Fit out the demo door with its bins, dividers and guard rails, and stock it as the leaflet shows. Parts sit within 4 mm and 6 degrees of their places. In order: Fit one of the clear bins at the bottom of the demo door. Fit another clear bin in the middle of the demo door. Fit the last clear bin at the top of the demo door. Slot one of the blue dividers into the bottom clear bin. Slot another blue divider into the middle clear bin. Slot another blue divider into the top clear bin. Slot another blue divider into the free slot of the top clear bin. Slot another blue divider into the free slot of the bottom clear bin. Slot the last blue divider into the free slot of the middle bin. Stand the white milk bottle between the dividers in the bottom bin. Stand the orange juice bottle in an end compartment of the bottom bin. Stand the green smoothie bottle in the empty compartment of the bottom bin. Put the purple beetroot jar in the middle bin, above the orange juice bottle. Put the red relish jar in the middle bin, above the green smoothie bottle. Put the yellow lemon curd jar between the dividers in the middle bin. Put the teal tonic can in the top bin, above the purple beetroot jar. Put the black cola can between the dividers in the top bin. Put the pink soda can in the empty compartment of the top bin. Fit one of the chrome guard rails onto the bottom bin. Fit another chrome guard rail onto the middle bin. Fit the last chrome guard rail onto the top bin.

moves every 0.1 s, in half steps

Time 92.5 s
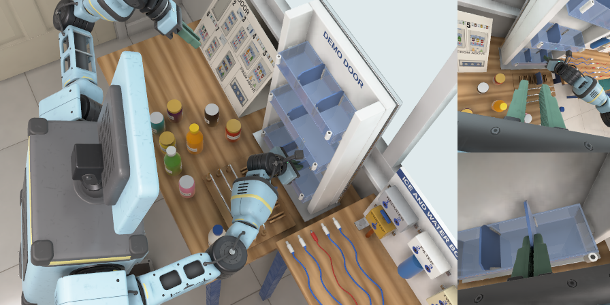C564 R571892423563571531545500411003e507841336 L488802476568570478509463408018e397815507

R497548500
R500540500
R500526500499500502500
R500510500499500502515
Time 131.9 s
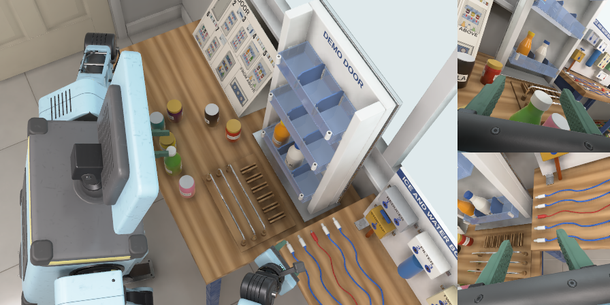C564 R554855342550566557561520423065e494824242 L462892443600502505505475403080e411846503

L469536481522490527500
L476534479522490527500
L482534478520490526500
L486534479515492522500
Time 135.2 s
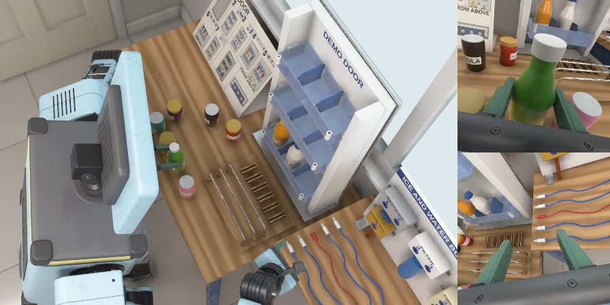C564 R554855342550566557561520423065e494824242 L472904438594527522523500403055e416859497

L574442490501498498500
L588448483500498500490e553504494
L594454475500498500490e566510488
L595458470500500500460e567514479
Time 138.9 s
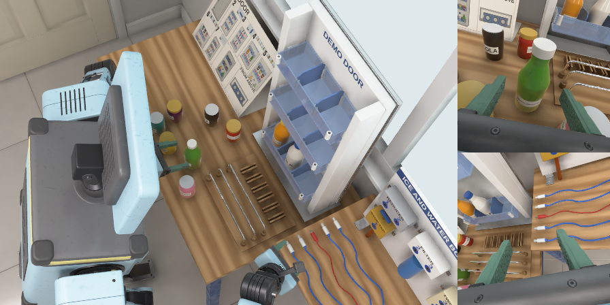C564 R554855342550566557561520423065e494824242 L473906441581542541545500411080e410867491

L528516512
L535520517
L536520519
L535520517
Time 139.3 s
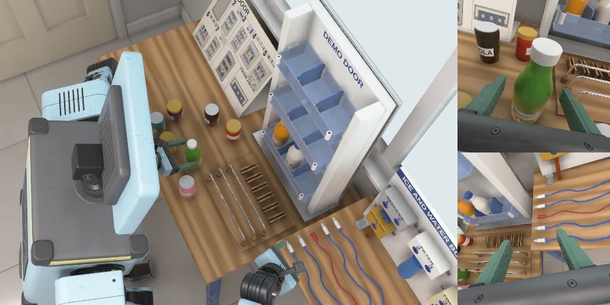C564 R554855342550566557561520423065e494824242 L481911444581542541545500411080e412866492

L532518515
L519510508
L506504502
hold
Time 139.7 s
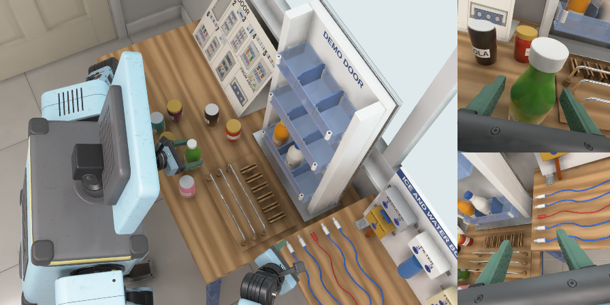C564 R554855342550566557561520423065e494824242 L485913446581542541545500411080e413866492

L499500502500498500460
L499500502500498500460e507498501
L498500499500500500460
L500500500500500500460
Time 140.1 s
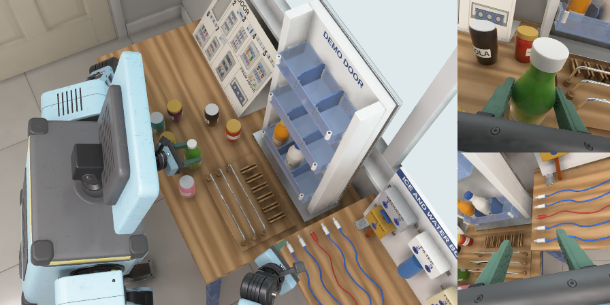C564 R554855342550566557561520423065e494824242 L484913446581542541545500411055e414866492

L500500500500500500490
L500500500500500500490
L500500500500500500490
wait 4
L503480500
L507456498
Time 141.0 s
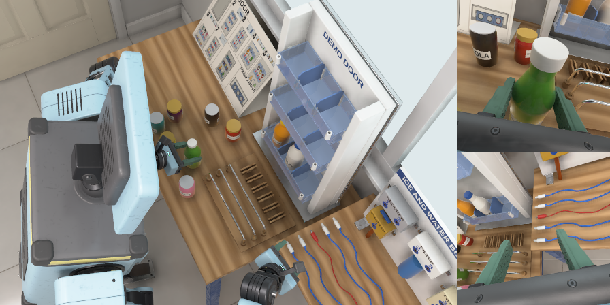C564 R554855342550566557561520423065e494824242 L485910446581542541545500411054e414866492

L526438493
L545432485
L565430475e555514485
L577436467e572524473
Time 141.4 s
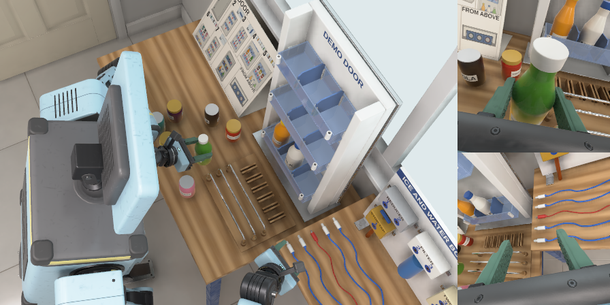C564 R554855342550566557561519423065e494824242 L496895442581542542546500411054e421866491

L585444457e581530459
L587450451e585530450
L586458446e587526441
L586466440e585522437
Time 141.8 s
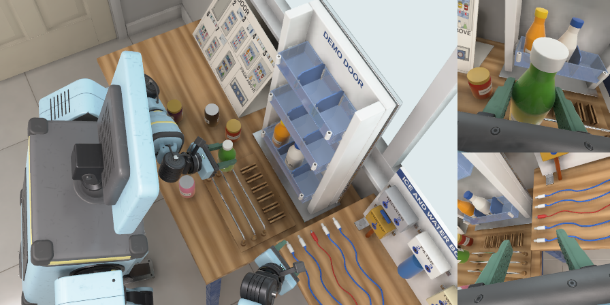C564 R554855342550566557561519423065e494824242 L515886430581542542546501411054e440873480

L585470437e583516433
L584474436e579508430
L585480435e574502429
L586484433498502499500e569496429
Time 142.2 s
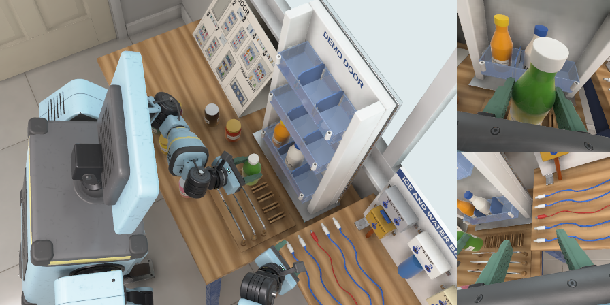C564 R554855342550566557561519423065e494824242 L535880416581542541545501411054e458875464

L588490437e562492432
L589492446e557486435
L584496465e545482449
L578496485501502498500e533480468
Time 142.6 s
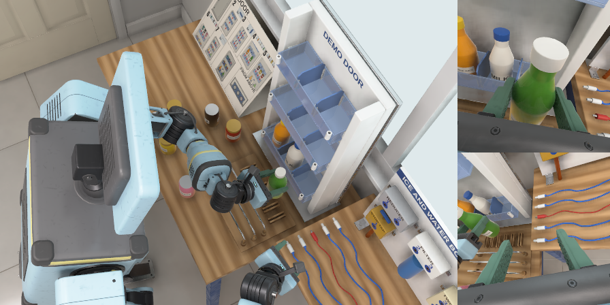C564 R554855341550566557561520423065e494824242 L552879406581542541545500411054e471872450

L566496507e523480487
L552498518
L529500515
hold
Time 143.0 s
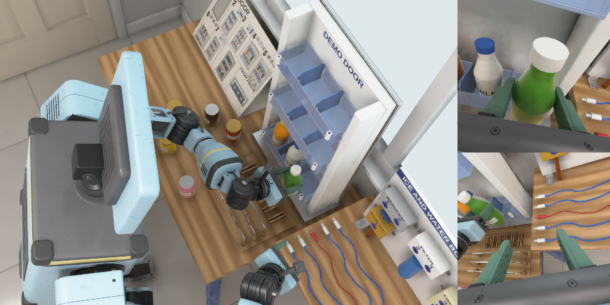C564 R554855342550566557561520423065e494824242 L563879408582541541544500410054e475869448

hold
hold
L517500511
L537500521
L549500526
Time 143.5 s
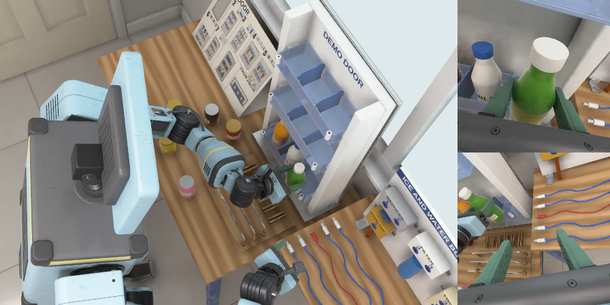C564 R554855342550566557561520423065e494824242 L567879410582541541545500410054e475867448

L549502526
L549504526
L545510523e514482498
L532520518499500502500
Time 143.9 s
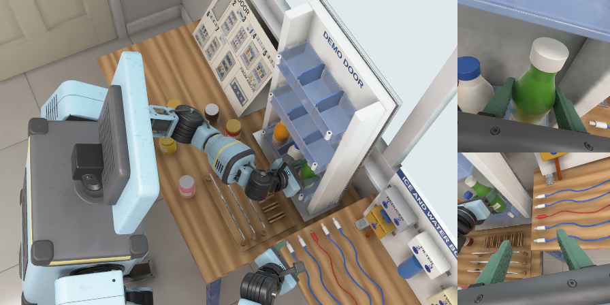C564 R554855342550566557561520423065e494824242 L578880415582541541545500410054e478864447

L518530512
L506544505500498500500
L500550500
L498546499500496500500
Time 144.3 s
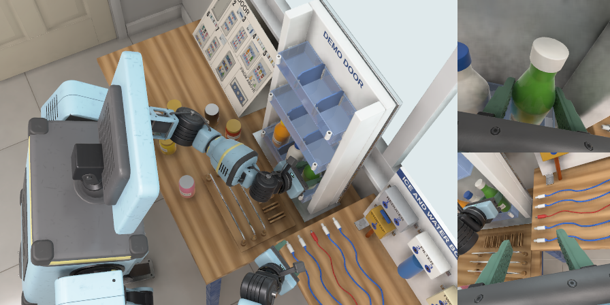C564 R554855342550566557561520423065e494824242 L581889417581542541545500411054e478866445

L500538500
L500522500500498500500
L500508500500500500511
hold
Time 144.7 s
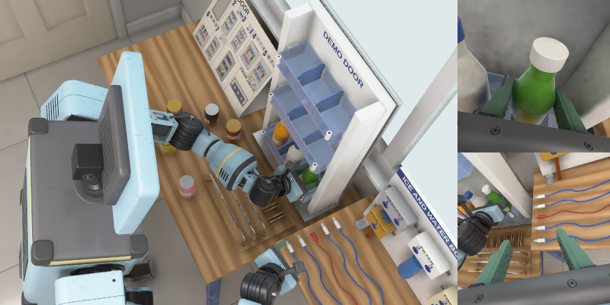C564 R554855342550566557561520423065e494824242 L581895417580542543547500412057e477868443

hold
hold
hold
hold
L479490488
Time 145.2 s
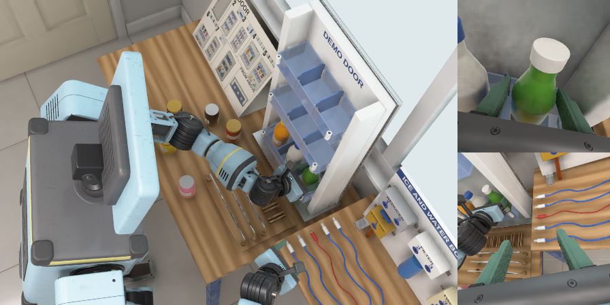C564 R554855342550566557561520423065e494824242 L581895417580542543547500412065e477868443

L458478479e490506515
L446472475e488508518
L440472476501500498500e485512516
L432474487504498495500e478516521
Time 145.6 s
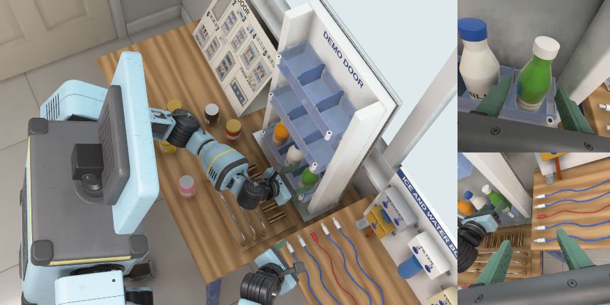C564 R554855342550566557561520423065e494824242 L571890413580542543547500412065e474870446

L425474507506496492508
L414482529509496492500
L407488546510496490500
L407492556509496489500e443512569
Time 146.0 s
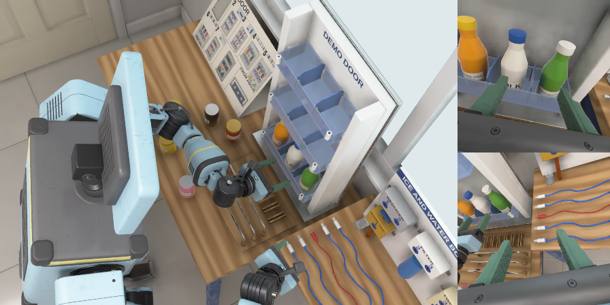C564 R554855341550566557561520423065e494824242 L551885417582534547549502413073e465874457

L408498562507496491500e440504572
L408502565508496493500e434500570
L409506566507496495500e430496569
L411508567504496495500e425488568
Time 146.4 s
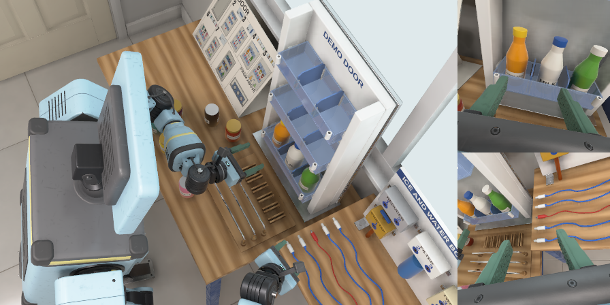C564 R554855342550566557561520423065e494824242 L533885429582528550551503414073e450874473

L412512566502498497500e421482568
L412514566e419474566
L414518567e418464565
L415518565499498502500e419454561
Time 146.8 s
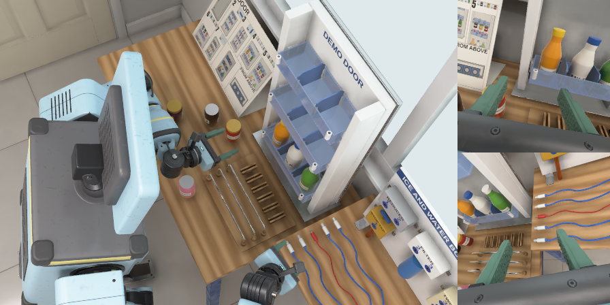C564 R554855342550566557561520423065e494824242 L511888446582526551552504414073e432868488

L415520565e420446556
L413522564498500503500e422436553
L413524564496500505500e426426548
L416526564495500506500e434418542
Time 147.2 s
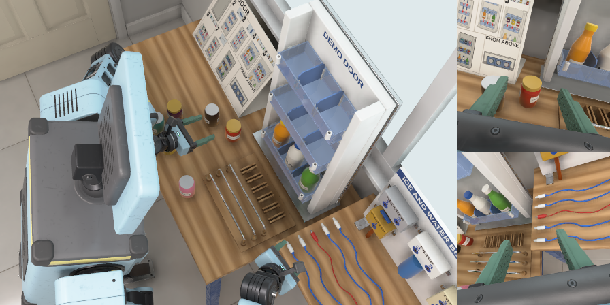C564 R554855342550566557561520423065e494824242 L492892461582529550552503414073e415854500

L415528563494500508500
L412530563493500509500
L413532561493500509500
L413534561493502509500
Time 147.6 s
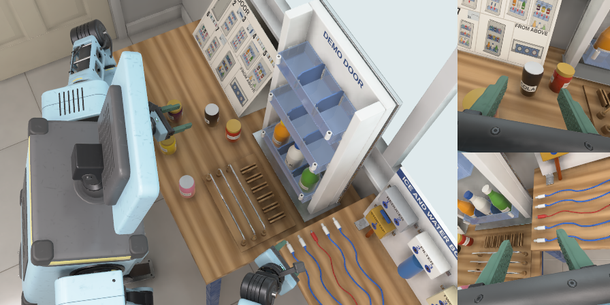C564 R554855342550566557561520423065e494824242 L472899474580536548551501414073e403834506

L417536557493502509500
L430532547494500508500
L446526533496500505500
L469516519
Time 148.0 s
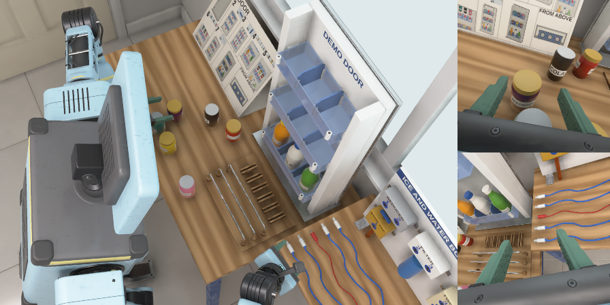C564 R554855342550566557561520423065e494824242 L457906485578543545550500413073e400822507

hold
L500500500
hold
L503502500
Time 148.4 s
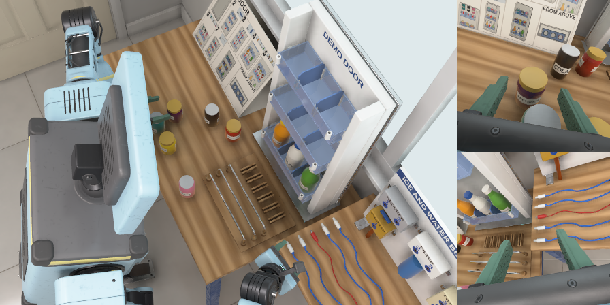C564 R554855341550566557561520423065e494824242 L455906486578543545550500413073e400822507

L515508507
L527514514
L534520519
L536520519
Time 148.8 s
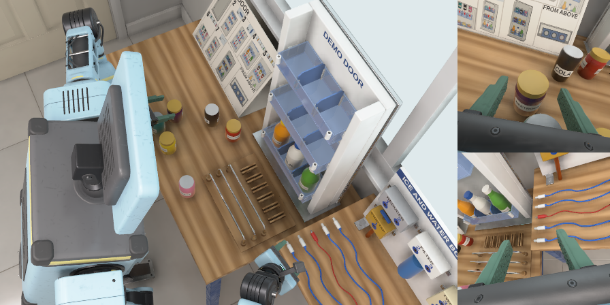C564 R554855342550566557561520423065e494824242 L460909488578543545550500413073e400824507

L534520519
L529518518499502502500
L518510509
L506502502
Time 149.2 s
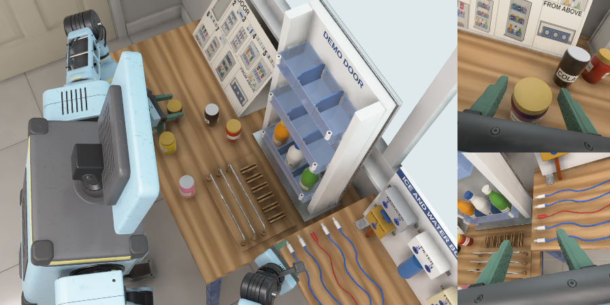C564 R554855342550566557561520423065e494824242 L466913491578543545549500413073e401826507

hold
L500502500501500498460
L500502500501500498460
L500502500500500500460
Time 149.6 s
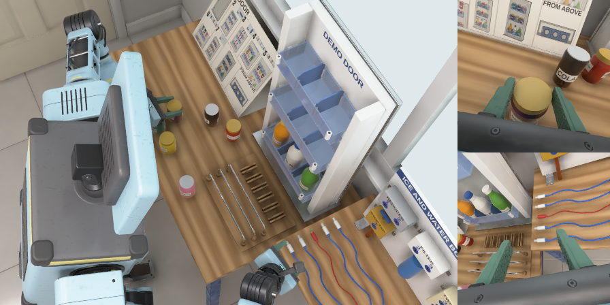C564 R554855341550566557561520423065e494824242 L467913491578544544549500413051e401826507

L502502501500500500460
L502502501501500498490
L500502500501500498490
L500502500500498500490
hold
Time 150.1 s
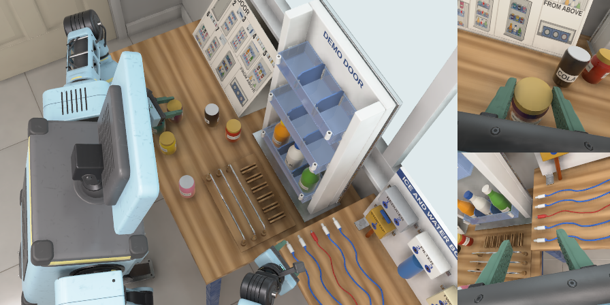C564 R554855341550566557561520423065e494824242 L467913491578544545550500413051e401826507

hold
hold
hold
L500480500
L504456501
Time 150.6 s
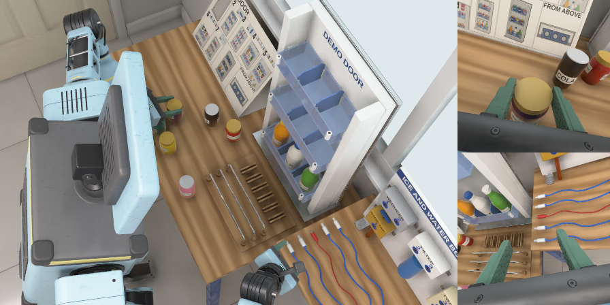C564 R554855342550566557561520423065e494824242 L466911491578544545550500413051e401825507

L519436502
L534426502
L556424501500502500500
L574428497
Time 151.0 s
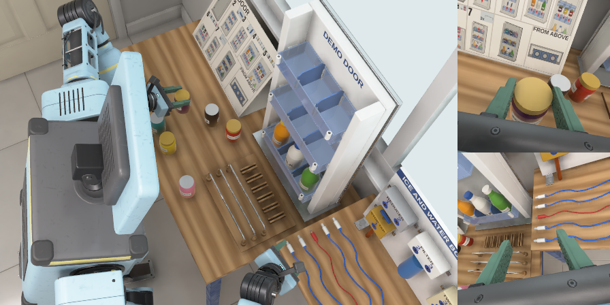C564 R554855341550566557561519423065e494824242 L476894492578544544549500413051e400813508

L583432492
L586438484500502497500
L588442476500504497500
L586444469500504500500
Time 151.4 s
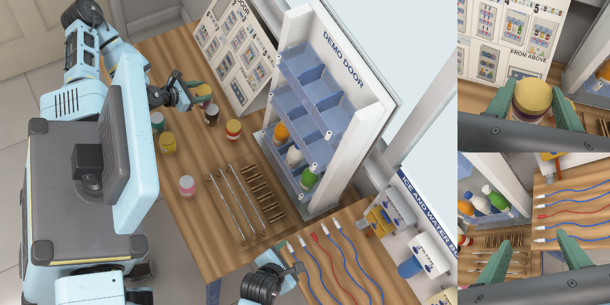C564 R554855342550566557561520423065e494824242 L496881488579544543548500412051e402815508

L582442461
L578444452500502500500
L572444445e563572494
L567440441501502498500
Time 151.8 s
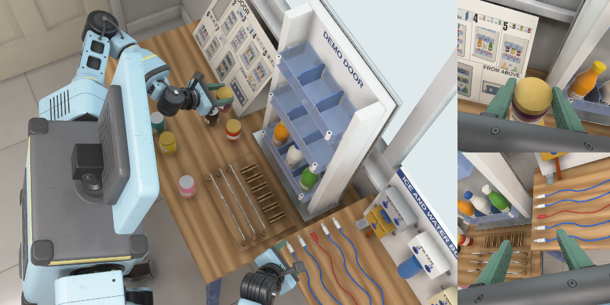C564 R554855342550566557561519423065e494824242 L513868477579544542547500412051e413830508

L562436434501504498500
L555438431
L549434432500502500500
L545430434
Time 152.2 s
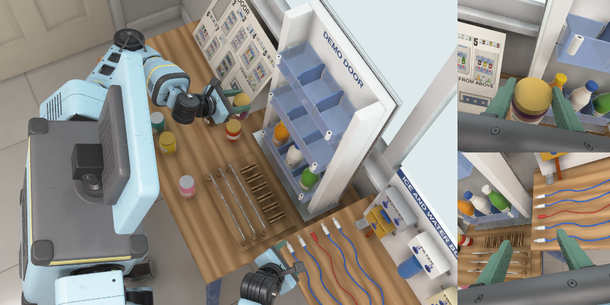C564 R554855342550566557561519423065e494824242 L525854461580544540545500411051e433843502

L541426435501502498500e603512460
L538420439
L535414449500502500500
L537410460
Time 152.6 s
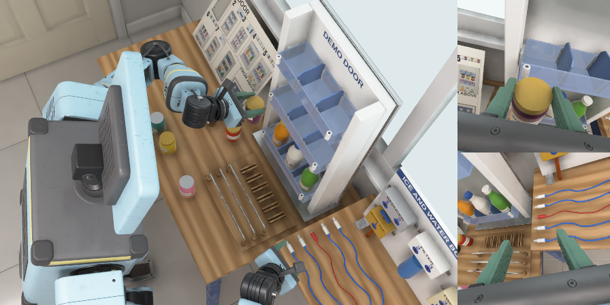C564 R554855342550566557561520423065e494824242 L533836449581544539543501410051e455844492

L539410480498502499500
L538418497e544456484
L532440508
L526462513
